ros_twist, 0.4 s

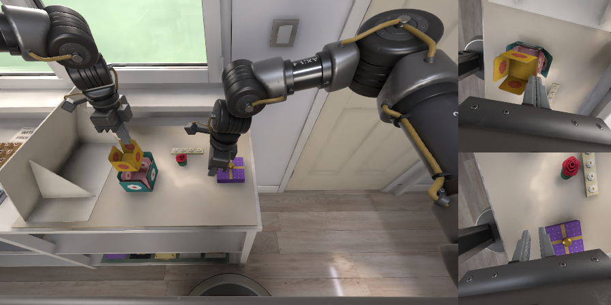R 456 52 131, 0 27 -96, 100 0 0, 18. L 526 314 187, -6 0 -100, 100 2 -6, 0. Base. Head 0 50. Camera 127 1 603, 64 0 -77, 0 -100 0

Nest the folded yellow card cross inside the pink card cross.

right_twist: {linear: {x: 0.000, y: 0.000, z: 0.000}, angular: {x: 0.00, y: 0.00, z: 0.00}}
right_gripper: {position: 0.018}
left_twist: {linear: {x: 0.000, y: 0.000, z: -0.037}, angular: {x: 0.00, y: 0.02, z: 0.00}}
left_gripper: {position: 0.000}
cmd_vel: {linear: {x: 0.000, y: 0.000}, angular: {z: 0.000}}
head: {pan: 0.00, tilt: 0.00}
